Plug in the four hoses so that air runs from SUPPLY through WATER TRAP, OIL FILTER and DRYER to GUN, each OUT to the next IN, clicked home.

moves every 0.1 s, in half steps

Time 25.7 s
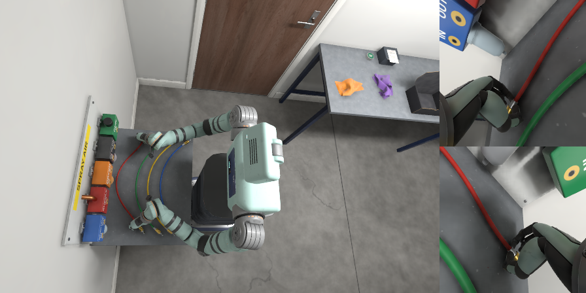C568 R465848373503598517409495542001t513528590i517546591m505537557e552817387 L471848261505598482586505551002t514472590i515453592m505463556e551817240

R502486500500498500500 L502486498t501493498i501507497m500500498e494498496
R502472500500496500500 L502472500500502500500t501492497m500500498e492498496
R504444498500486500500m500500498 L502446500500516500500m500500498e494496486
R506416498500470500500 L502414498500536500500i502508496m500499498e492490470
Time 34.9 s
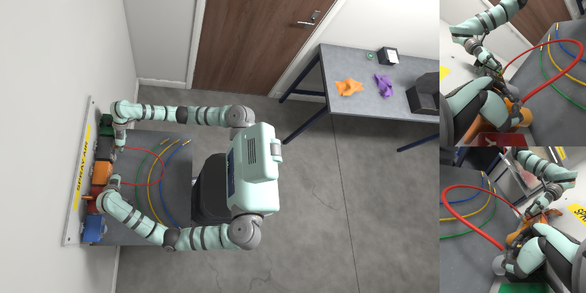C568 R447807350486599496496495400003t516527590i515548593m505538552e517791389 L448806304487599504507505400003t515472589i515451592m505462553e513785243

R566466525500546500500t498489501i498513499m500500505e554542545 L567468443500454500500t499512502i499488499m500502506
R568482527500552500500t498490500i499512499m500500505e560544543 L565486441500448500500t499510501i499489499m500502506
R566494529498554500500t499495500i499508500m500500505e564544537 L561498441500446500500t499506501m500501506
R562502531498556498500m500500505e566540531 L557504441500446498500m500500504
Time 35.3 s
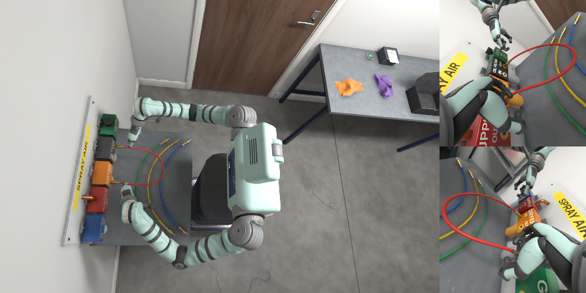C568 R461802356485599501459495409020t514517591i514561592m505537558e531800399 L462802291485599499543505410018t514483591i514439592m505464559e524794227

R560506531500554498500t499500500e564534527 L555506439500446498500m500499503
R562506529500554500500m500500503e564530523 L557506439500446500500
R564506529500554500500e562528517 L559506439500446500500
R564508529500554500500e558524513 L559506439500444500500
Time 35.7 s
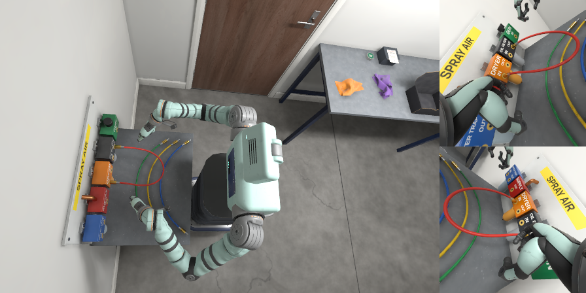C568 R475804363486599507425494434020t514517591i514562592m505537562e546808404 L474804278487599494575506435020t514483591i514439592m505463562e536799216

R560514529502554498500e558524505 L557508439498444500500e550520475
R558522527502554498500e558526495 L555510439498446498500e548520481
R552530525502554498500e560528485 L553516441498444498500
R546540522502554500500e560530475 L551526443498444500500
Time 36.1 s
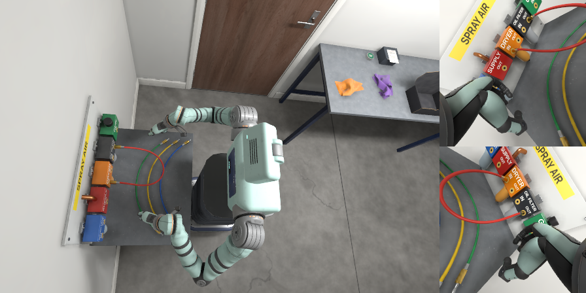C568 R487809370491599512405495470020t513517591i514562592m505537562e559814403 L486807265491599489596505471020t514483591i514439592m505463562e548804211

R538550518502554500500e560530467 L547540450498444500500
R530558512502554500500e552526463 L538558458498444498500
R518562508504554498500e540520458 L526568470496444498500
R510564504504554498500e528518456 L516576482496446498500
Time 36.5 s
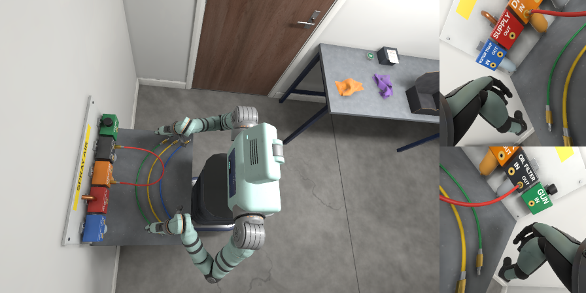C568 R494822373497599516401495511020t513517591i514562592m505537562e571819395 L494818255497599485599505512020t514483591i514439592m505463562e560811214

R504562502502552500500 L508576492496448500500
R500558502502548500500 L504572498498452500500
R500548500502534500500 L502558500498466500500
R502536500502518500500 L502544500498482500500e506504508
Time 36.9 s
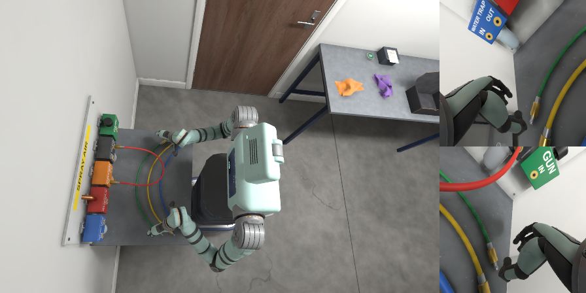C568 R494835373503598517410495544020t513517591i514562592m505537562e575822386 L495834254503599484589505545020t514483591i514439592m505463562e566817224

R502518500 L502524500
R502504500 L502506500
hold
hold
hold
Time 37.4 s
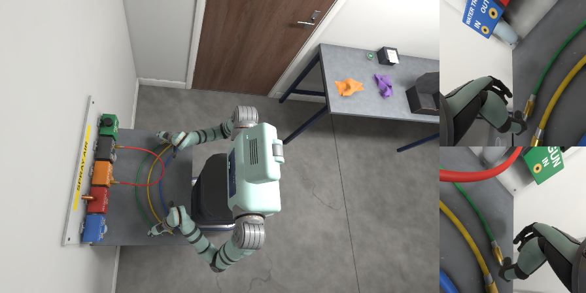C568 R494838373504598518411495546020t513517591i514562592m505537562e575822386 L495838254503599483588505547020t514483591i514439592m505463562e566817223

hold
R490506492500502500500t501505500i501495500 L492508510500498500500t500495500i500505500
R482518486 L484518518
R482526488500502500500i501495500 L484526516500498498500i500505500
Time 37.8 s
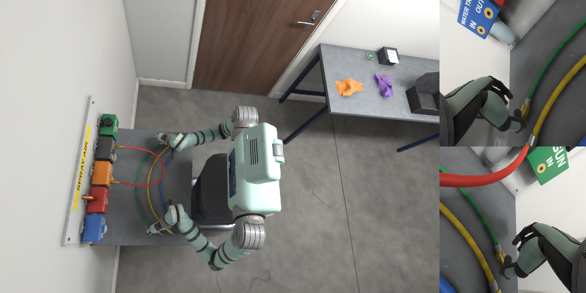C568 R492841371504598518412495547014t514521591i515558592m505537562e573822385 L493841257504598483588505548014t514479591i514443592m505463562e564817224

R488530492i500495500 L490530512500498498500t501497500i501505500
R496528496i500495500e496496512 L496528506i501505500
R502524498500500500500t500501500i500495500e498496514 L500522502i501505500
R502514498t500502500i500495500 L502514500t500498499i500505500
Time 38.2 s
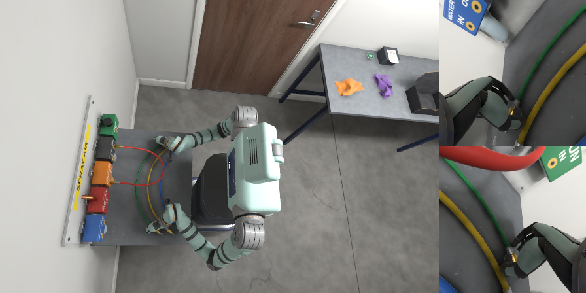C568 R490847370504598518412495548010t514523591i515553592m505537562e572822387 L491847258505598483587504549009t515477591i515448592m505463562e562817225

R502504500t500504500i500495500 L502506500t500497499i500505500
R502500500t500504500i501494500 Lt500496500i500505500
Rt500504500i501494500 Lt500498500i500501500
Rt501502498i501497498 Lt500496499i501504498
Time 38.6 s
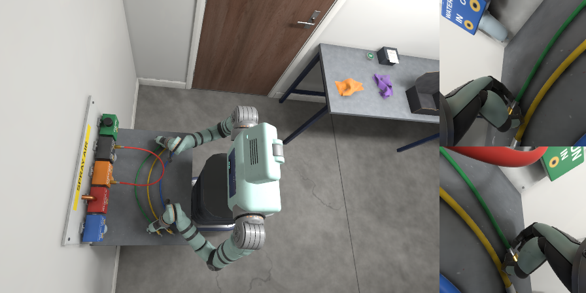C568 R490848370504598518412495548004t514525591i516547593m506537562e572822387 L491848258505598483587504549005t515475591i515451592m505463562e562817224

Rt501507497i501493496m500500498 Lt501492496i502508495m500500497
Rt502512494i502490493m500500497 Lt500494497i501507497
Rt501513495i502489494 Lt500495498i500505498
Rm500500497 Lm500500497
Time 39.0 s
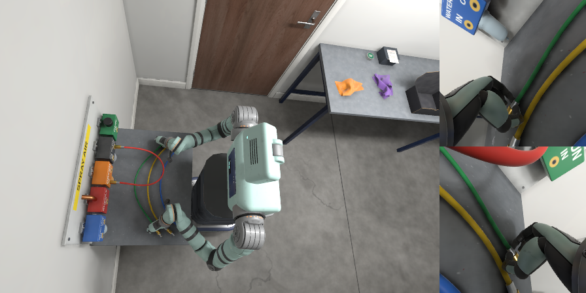C568 R490848370504598518412495548002t514527590i516545591m506537560e572822387 L491848258505598483587504549003t514473590i516454591m506463559e562817224

Rm500500497 Lt501494498i501505498
Rt502512494i502489494 Li501506498m500500497
Rt502513494m500500497 Lt501493497m500500497
Li501506497
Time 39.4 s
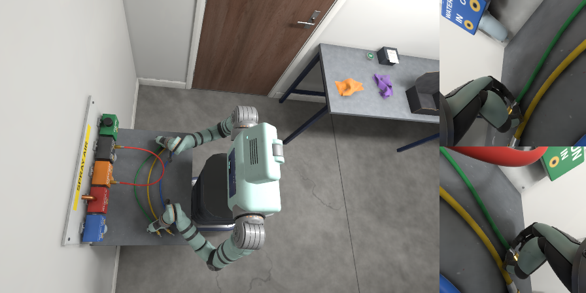C568 R490848370504598518412495548002t514527591i516545592m506537556e572822387 L491848258505598483587504549002t514473591i516454592m506463556e562817224

Lt501492497i501507497m500500498
R500488500i502488493m500500498 L502488500i501507496m500500498
R502474500500498500500 L502474500
R506446500500486500500 L506448500500514500500t501491496i502508496m500499498e494494486
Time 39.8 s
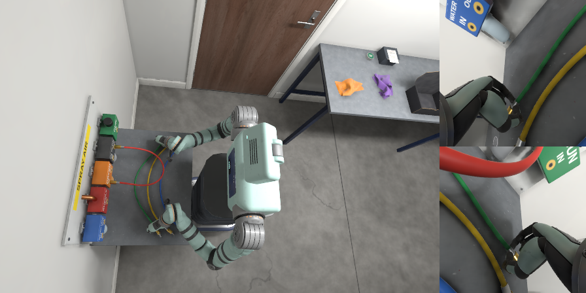C568 R490844370504598518411496546001t514527591i516545592m506537554e572822387 L491844258505598483588504547002t515473591i516454592m506463553e563817225

R510412500500466500500m500501498 L510414500500534500500e490482464
R518394502500454502500 L518394498498546502500t501490495i502509495e492478458
R528390502500452502500 L526392496498548500500t501489495i500509494e494480462
R520394510500452500500 L522396490500546500500t502488494i500510493e486476462
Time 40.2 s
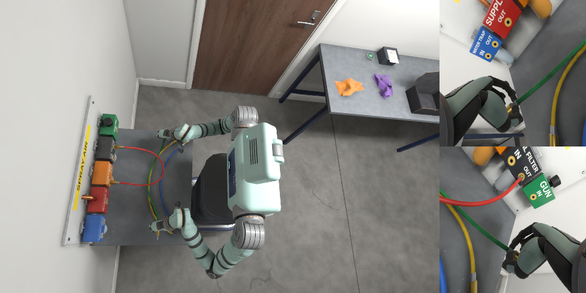C568 R494822371497598518401494514001t514528591i516545592m506538553e571821391 L495822257498598482599505516001t513472590i519455592m506462552e561813217

R496400520500454498500 L504402482500546500500t503488494i499511493
R482412512500456498500e434486505 L490412486500546498500t503488494
R480422490500454500500e430482503 L482424496502546498500
R490442468498452500500e444486497 L486446510502548500500
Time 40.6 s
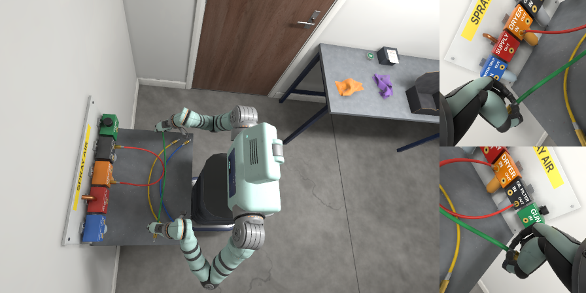C568 R490804371491598516402495479001t514528591i516545592m506538553e559818393 L493805255492599485598505480002t514472590i516454592m506462552e554805208

R503466450498452500500e462490496 L496470522502548500500
R501482446498452500500e472492498 L492486522502548500500
R487490452498450500500e470490498 L476496514502548500500
R470494458498450498500e466488494 L462500510502548500500
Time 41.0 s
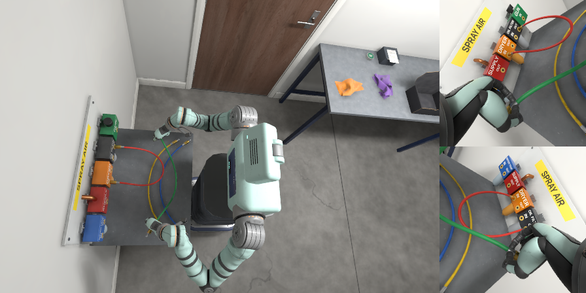C568 R488800360487599511417495444001t514528591i516545592m506538553e551816392 L488803259488599490584505446002t514472590i516454592m506462552e552801205

R460494462498452498500e460484490 L456500508502548500500
R458494464496452500500e458484488 L456500508502548500500
R460494464496452500500e456482486 L460502508500548500500
R460494464498452500500e454478484 L462502508500550500500
